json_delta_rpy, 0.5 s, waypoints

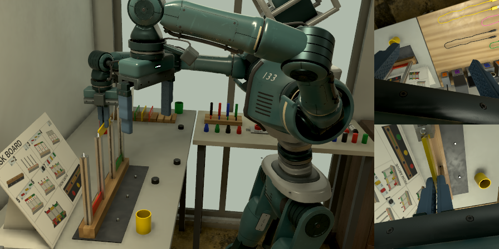R 591 -145 283, 0 0 -100, -96 28 0, 4. L 496 355 490, 0 0 -100, 70 71 0, 110. Base. Camera 564 1068 763, -19 -91 -37, -98 19 3

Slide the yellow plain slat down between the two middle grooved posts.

{"right": {"position": {"x": -0.4, "y": 0.4, "z": -77.2}, "rotation": {"roll": 0.0, "pitch": 0.1, "yaw": -12.2}, "grip": 0.18}, "left": {"position": {"x": 0.1, "y": -0.1, "z": -0.1}}, "base": {"forward": 0.0, "left": -0.2, "turn_left": 0.0}}
